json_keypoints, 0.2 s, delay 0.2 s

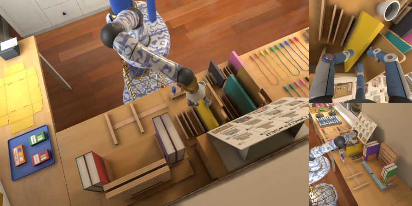R 585 143 194, 13 35 -93, -1 94 35, 37, tips 0 -27 146, 23 13 146, -23 13 146. Base. Camera 929 -170 1129, -42 9 -90, 39 92 -9
{"arm": {"points": [568.8, 100.8, 305.3, 585.1, 115.9, 184.0, 584.4, 169.4, 204.0], "thumb": [0.0, -26.6, 146.5], "index": [23.0, 13.5, 146.4], "middle": [-23.2, 12.8, 146.3]}, "base": [0.0, 0.0, 0.000]}

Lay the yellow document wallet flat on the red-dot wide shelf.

{"arm": {"points": [571.5, 110.5, 305.0, 588.8, 120.5, 183.2, 585.6, 175.3, 200.9], "thumb": [0.0, -26.9, 146.9], "index": [22.9, 13.6, 146.1], "middle": [-23.5, 12.9, 146.4]}, "base": [0.0, -0.2, 0.000]}
